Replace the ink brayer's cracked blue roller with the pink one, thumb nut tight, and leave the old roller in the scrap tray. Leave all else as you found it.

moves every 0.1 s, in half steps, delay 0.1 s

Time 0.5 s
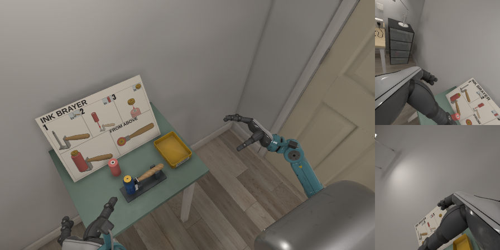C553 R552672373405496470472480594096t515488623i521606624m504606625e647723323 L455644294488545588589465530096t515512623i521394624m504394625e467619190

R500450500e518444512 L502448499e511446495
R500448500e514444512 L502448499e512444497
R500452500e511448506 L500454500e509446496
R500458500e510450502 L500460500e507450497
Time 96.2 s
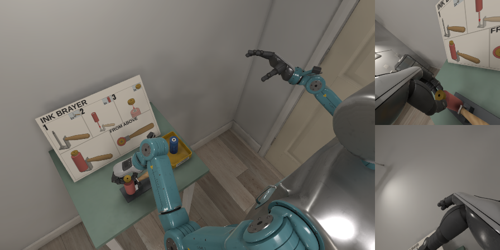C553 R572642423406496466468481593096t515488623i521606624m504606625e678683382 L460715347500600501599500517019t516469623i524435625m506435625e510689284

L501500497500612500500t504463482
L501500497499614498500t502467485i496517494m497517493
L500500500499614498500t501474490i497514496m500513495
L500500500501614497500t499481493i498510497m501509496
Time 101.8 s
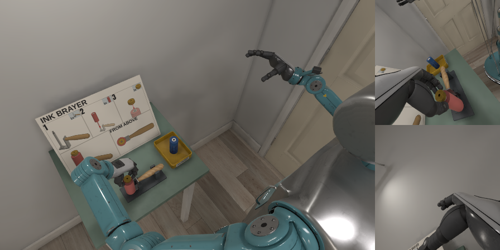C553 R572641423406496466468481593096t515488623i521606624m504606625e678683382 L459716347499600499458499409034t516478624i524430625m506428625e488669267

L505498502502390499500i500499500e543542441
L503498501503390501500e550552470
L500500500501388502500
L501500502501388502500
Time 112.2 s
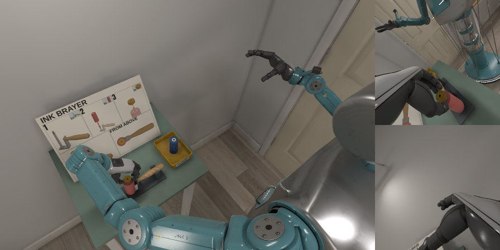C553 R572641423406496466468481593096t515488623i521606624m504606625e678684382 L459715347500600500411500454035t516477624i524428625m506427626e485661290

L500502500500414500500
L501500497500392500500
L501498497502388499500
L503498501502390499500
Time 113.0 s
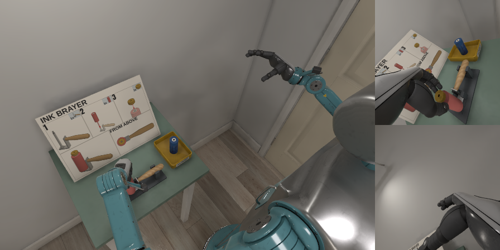C553 R572642423406496466468481593096t515488623i521606624m504606625e678683382 L459716346501600499533499405035t516478624i524428625m507428626e496677259

L499498503501388502500t500499500i500501500m500502500
L499500503501386502500t500495500i500505500m500506500
L501500502501386502500
L501500502498386501500t499495500i500505500m500506500
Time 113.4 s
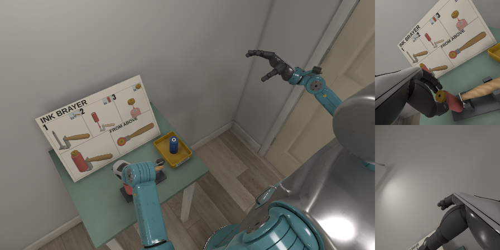C553 R572641423406496466468481593096t515488623i521606624m504606625e678684382 L459716347501600501592500460030t516475624i524431625m507431626e506688272

L501500502498388501500t500498500i500502500m500501500
L503498503498420501500t501484496i499507498m499508497
Lt504467487i498516495m499516493
L500500500498526501500t505460480i497520492m499521489
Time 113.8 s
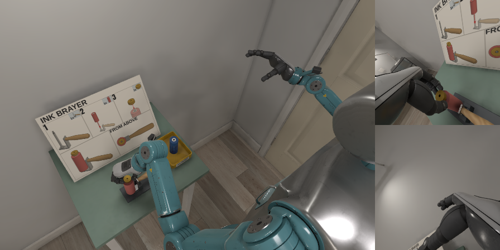C553 R572642423406496466468481593096t515488623i521606624m504606625e678684382 L459716347500600501597500525021t515470624i524435625m506434625e511689288

L499500498498578501500t505465483i497518493m499519491
L501500497498606501500t503468486i497518494m499518492
L501500497500614500500t501473489i497515495m499515494
L500500500499614498500t500478492i498512497m500512496
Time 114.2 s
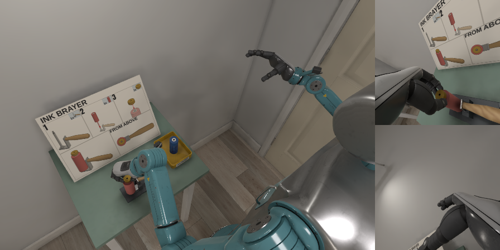C553 R572641423406496466468481593096t515488623i521606624m504606625e678683382 L459716347500600500595500469018t517469624i524435625m506436625e506687270

L500500500499614498500t499484495i498509498m500509497
L500500500501614497500t499490497i499506499m499507498
L499502498501610497500t498493498i499505499m500505498
L499502498502608499500t499495499i499503499m500504499
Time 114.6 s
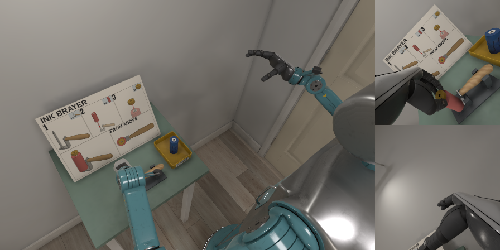C553 R572641423406496466468481593096t515488623i521606624m504606625e678683382 L459716347500600499541499409020t516470624i524435625m506435625e495676259

L499502498502608499500t499497499i500502499m500503499
L497500499499610498500
L498500501499612498500t499494499i500503500
L499500503501614497500t499497500i499502500m500502500
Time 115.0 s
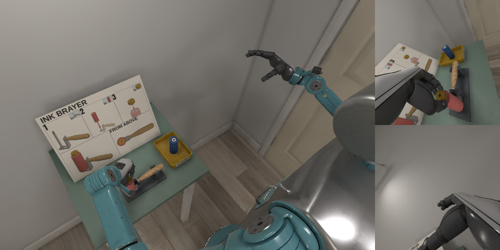C553 R572641423406496466468481593096t515488623i521606624m504606625e678684382 L459716346499600499463499407021t516471624i524435625m506435625e487668271

L499502503502614499500t500499500i499500500m501500500
L500500500500588500500t500501500i500499500m500499500
L500498500498544501500t500502500i500498500m500498500
L500500500498486501500t500502500i500498500m500497500
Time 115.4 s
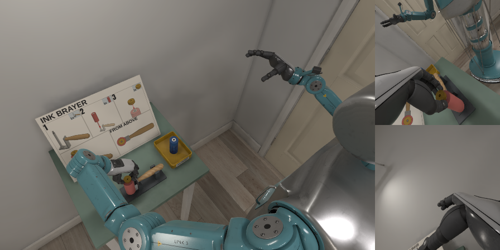C553 R572642423406496466468481593096t515488623i521606624m504606625e678684382 L459716347500600500412500453024t516473625i524434625m506434626e485661290

L499500498498432501500t500503500i500497500m500497500
L501500497500398500500t500505500i500496500m500494500
L502498499502388499500
L502498499503388501500i500497500
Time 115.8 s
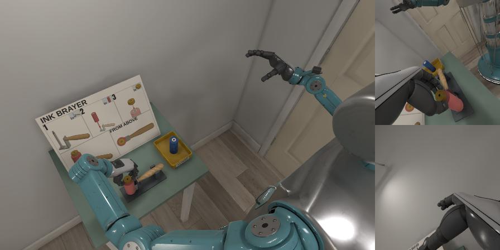C553 R572641423406496466468481593096t515488623i521606624m504606625e678683382 L459716346500600499447499415032t516477625i524430625m506430626e488669270

L503498501503390501500m500499500e532528421
L503498503503392501500e545542453
L501498502503392501500
L501500502503390501500e548554506
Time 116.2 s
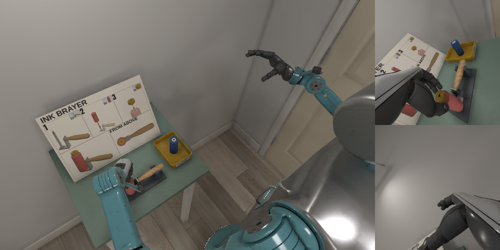C553 R572641423406496466468481593096t515488623i521606624m504606625e679683382 L459716346500600499525499403036t516478625i524428625m506428626e496676259

L501500502503390501500
L499498503501388502500t500494500i500505500m500505500
L499498503498386501500m500506500
L501500502498386501500i500505500
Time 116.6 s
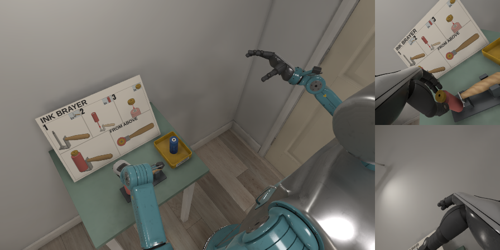C553 R572641423406496466468481593096t515488623i521606624m504606625e678684382 L459716347501600500588500452031t516476625i524430626m506430626e506688271

L501500502498386501500t500496499m500502499
L503498503499404503500t501481494i499509497m500509496
L503498503497448503500t503467487i498516495m499516493
L500500500498502501500t505463483i497520493m499518492
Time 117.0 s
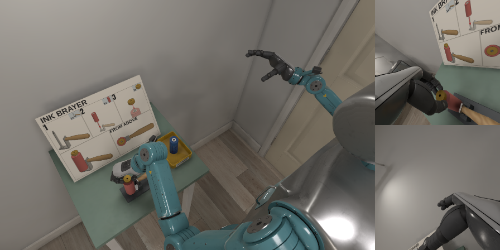C553 R572642423406496466468481593096t515488623i521606624m504606625e678684382 L460716347500600501597500524020t515470624i524434625m506435624e512690289

L499500498497558499500
L499500498497596499500t504467485i497518494e469492405
L499500498500612500500t502471488i498516495m500514495
L501500497500616500500t501476491i498513496m500511496
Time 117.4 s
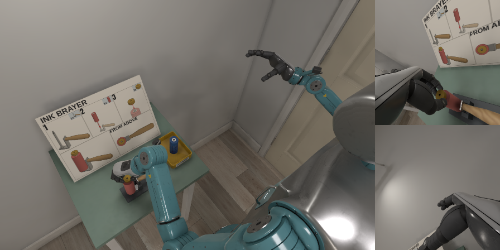C553 R572641423406496466468481593096t515488623i521606624m504606625e678683382 L459716347500600499597500478018t517468624i524435625m506436624e507688273

L502500499499616498500t500481494i498511497m500508497
L500502500501614497500t499487496i498508498m500506498
L500502500501614497500t498492498i499505499m500504499
L500500500501612497500t499494498i499504499m501502499
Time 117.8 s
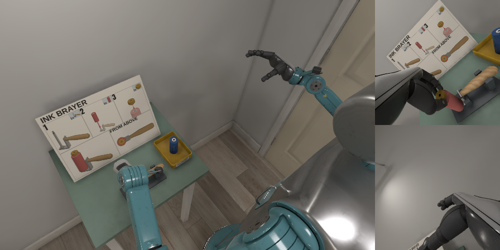C553 R572641423406496466468481593096t515488623i521606624m504606625e678683382 L459716347500600499548499412019t516470624i524435625m506436625e496677259

L498500501501610497500e461462527
L497502499501610497500
L498502501502612499500t500489497i499506498m500505498
L498500501502612499500t500492498i500504499m500504499
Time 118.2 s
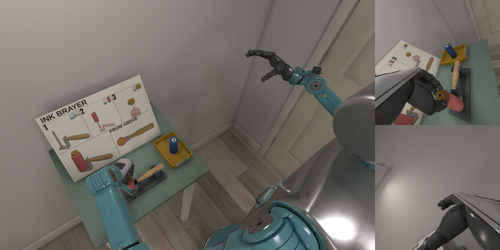C553 R572642423406496466468481593096t515488623i521606624m504606625e678683382 L459716347500600499468499405021t516470624i524434625m507435625e488669270

L498500501500612500500t500498500i500501500m500501500
L498500501498598501500t500501500i500499500m500499500
L500500500498558501500t500502500i500498500m500498500
Lt500502500i500498500m500498500
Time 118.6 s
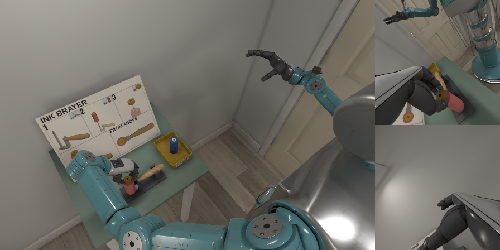C553 R572642423406496466468481593096t515488623i521606624m504606625e678683382 L459715347500600500413500452023t516472624i524433625m506434625e485661290

Lt500503500i500497500m500497500
Lt500505500i500496500m500495500
Lm500494500
L500500500500500500500t499504500m500497500
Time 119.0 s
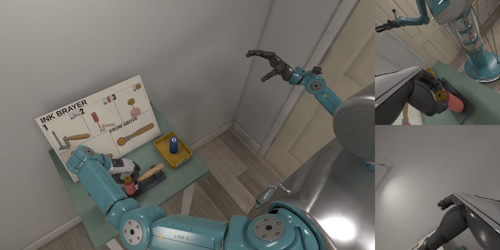C553 R572642423406496466468481593096t515488623i521606624m504606625e678683382 L459716347500600500411500455031t516475624i524430625m507430625e485661291

L500500500500478500500
L500500500500434500500
L499500498500402500500
L501500497502390499500
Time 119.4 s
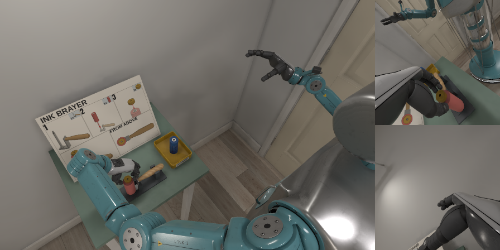C553 R572642423406496466468481593096t515488623i521606624m504606625e679683382 L459716347500600499429499429035t515478624i524428625m507428625e487667277

L502500499503388501500
L503498501503390501500
L503498503503392501500e542540450
L503500503503390501500
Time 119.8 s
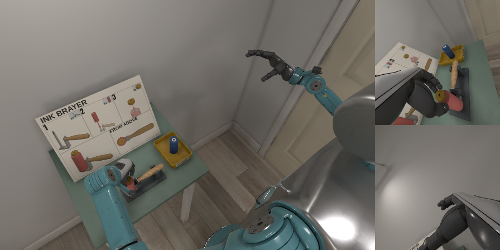C553 R572641423406496466468481593096t515488623i521606624m504606625e679683382 L459716346500600499503499400035t515478624i524428625m507428625e493674260

L501500502502388499500e554558510
L501498502501386502500
L501500502501386502500t500496500i500504500m500504500
L501500502501386502500t500495500i500505500
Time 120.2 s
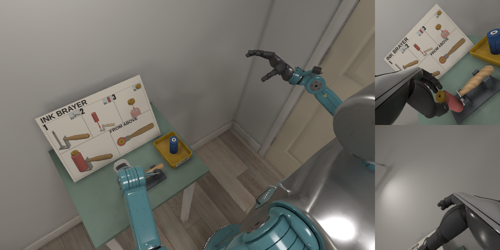C553 R572642423406496466468481593096t515488623i521606624m504606625e678683382 L460716347500600500576500435035t515478624i524428625m507428625e505686266

L501500502498386501500m500504500
L501500502498386501500t500496500i500504500m500504500
L502500504498404501500i500502500m500501500
L503500503498448501500t502481494i498509497m499509497
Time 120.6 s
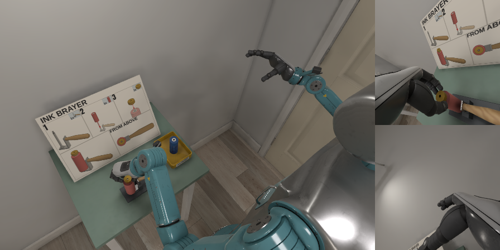C553 R572642423406496466468481593096t515488623i521606624m504606625e678683382 L459716347500600501599500512025t515473624i524434625m507433625e513690288

L503500501497502499500t504464485i497518494m499517493
L499500498497556499500t505462482i497520493m499519492e481500443
L499500498498592501500t504465484
L501500497500608500500t503468486i498518494m500516493
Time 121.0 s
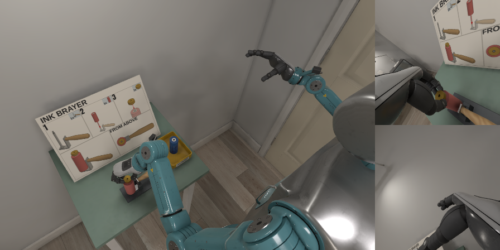C553 R572642423406496466468481593096t515488623i521606624m504606625e679683382 L459716347500600500600500499018t517469623i524436625m506435624e510690279

L499500498499610498500t501474490i498514495m500512495
L499500498499610498500t499481494i498510497m500509497
L500500500499610498500t498487496i498507498m500506498
L500502500501610497500t498492498i499505499m500504499
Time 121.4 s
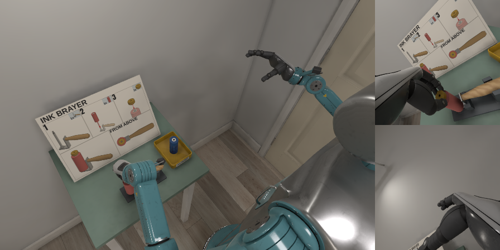C553 R572641423406496466468481593096t515488623i521606624m504606625e678683382 L459716347500600499568499427019t516470624i524436625m506435625e500682262

L499502498501608497500t498494498i499503499m500502499
L499500498501608497500t497496499i500503499m500501499
L498500501502592499500t497497500i500502500m500501500
L496498500502552499500t499500500i500500501m500502500
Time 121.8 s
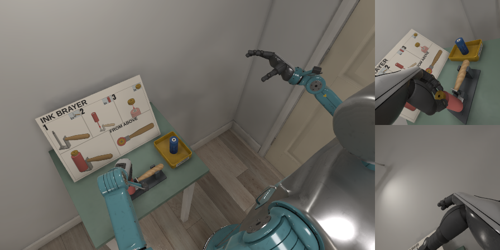C553 R572642423406496466468481593096t515488623i521606624m504606625e678683382 L459716347500600499496499400021t517471624i524436625m506434625e491672263

Lt501500500i500499500m500501500
Lt501501500i500499500m500499500
Lt500501499i500498499m500498499
Lt500502500i500497500m500497500
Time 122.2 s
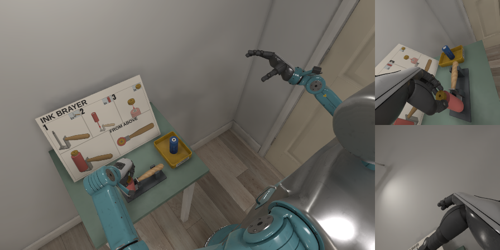C553 R572641423406496466468481593096t515488623i521606624m504606625e678683382 L459715347500600500482500402024t517473624i524434626m506433625e490671264

Lt499507500i500493500m500493500
hold
Lt499505500
Lt499502500
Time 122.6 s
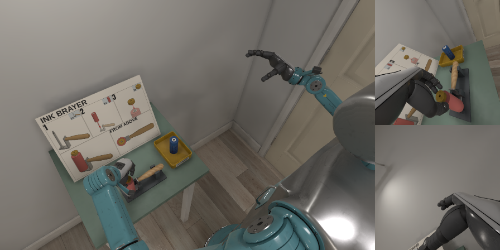C553 R572641423406496466468481593096t515488623i521606624m504606625e678683382 L459715347500600500482500402037t516479624i524427626m506426625e490671264

Lm501500500
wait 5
Li500499500
Lt499506501i498492501m499507497
Lt500517502i496481502m498521483
Lt500527500i494473499m499529462
Lt500527498i494476497m500521460
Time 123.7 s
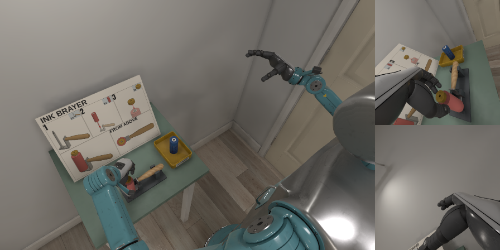C553 R572642423406496466468481593096t515488623i521606624m504606625e678683382 L459715347500600500482500402048t515490626i522413628m505439616e490672264

Li494486496m501510469
Li497494498m501503487
Lm501502493
Lm500501495
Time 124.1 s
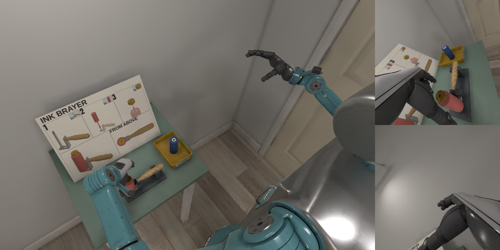C553 R572641423406496466468481593096t515488623i521606624m504606625e678683382 L459715347500600500482500402071t515511623i516395624m506456579e490671264

hold
hold
L501500502e487482490
Le478464483
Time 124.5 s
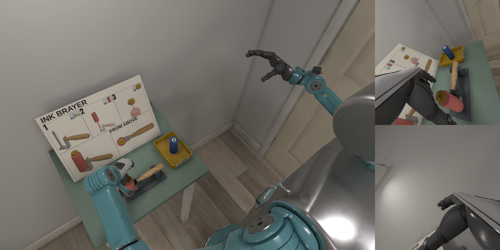C553 R572642423406496466468481593096t515488623i521606624m504606625e678683382 L459715347500600500482500402072t515512623i516394624m506457575e489670264

L500500500e476458484
Le479460485
Le480462489
Le481462491
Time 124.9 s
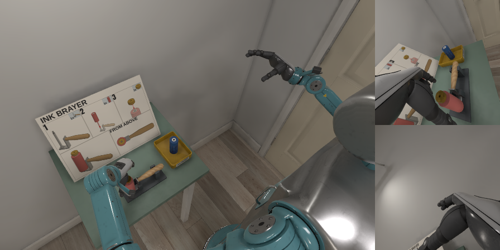C553 R572642423406496466468481593096t515488623i521606624m504606625e678683382 L459716347500600499482499402072t515512623i516394624m506457575e484661261

Le482462494
Le485464495
L499500498501494497500t500490501i499504501e488472496
L497500499500480489500t500484502i499510502e495484493
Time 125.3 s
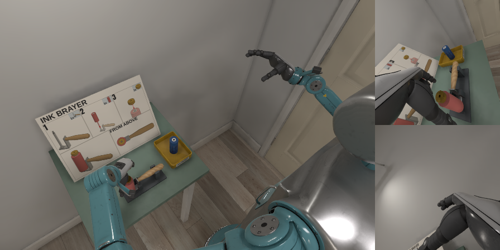C553 R572641423406496466468481593096t515488623i521606624m504606625e678683382 L459715347500600499483499401071t515512623i516394624m506457575e481654260

L497498499499464483500t500484501i500512501
L497496499501450478500t500487500i500514500
L497498499504442474500t500489500i500511500
L497498497506440474500t500488500i500512500
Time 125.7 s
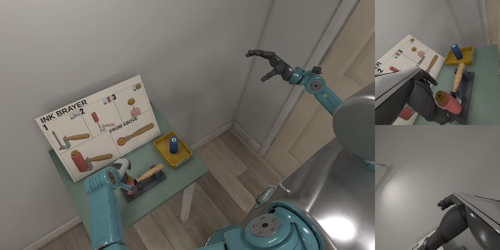C553 R572641423406496466468481593096t515488623i521606624m504606625e678683382 L459715347514599502513500401045t515493624i515410625m506457575e481653257

L497500497508438473500t500493500i500512500
L498500494513438473500t500496500i500505500
L500500496516438476500t500498500i500505500
L500502496517438478500t500502500i500501500
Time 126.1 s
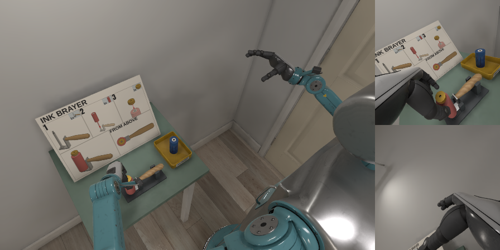C553 R572642423406496466468481593096t515488623i521606624m504606625e678683382 L459715346528594519555500417031t515485624i515421625m506457575e482651250

L502502495519438479500t501489498i501514498m500500498
L504504494523438482500t500499500i500502500m500500499
L504504494524436485500t501489499i501510499
L505504496528436488500t500503501i500495501m500500501
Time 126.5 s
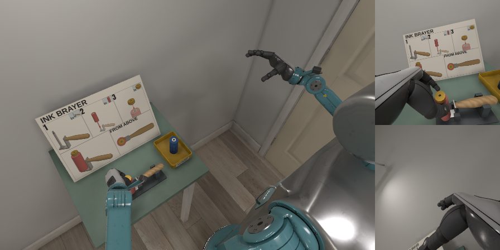C553 R572642423406496466468481593096t515488623i521606624m504606625e679683382 L460715346526585545586500450023t515480624i516428625m506457573e487655243

L503504497528438490500
L503504497528438495500i499494501
L506506498528436499500i499497500
L506506498529434501500e595610521
